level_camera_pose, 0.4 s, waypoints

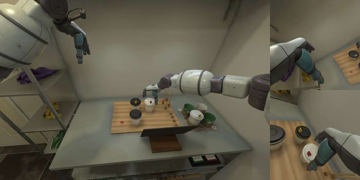R 131 595 697, 1 100 0, -68 0 73, 109, tips 22 -7 153, 34 123 154, 9 123 155. L -277 187 576, 0 100 0, 12 0 -99, 119, tips 22 14 152, 30 -130 154, 6 -130 154. Base. Camera 748, 0 58 81, 100 0 0
R533649424501600500432500573109t500500500i500500500m500500500 L431547394500600500512500401119t500500500i500500500m500500500 B500500500

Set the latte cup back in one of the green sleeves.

R533655424501600500432500573102t500507501i500496501m500498500 L431546394500600500512500401119
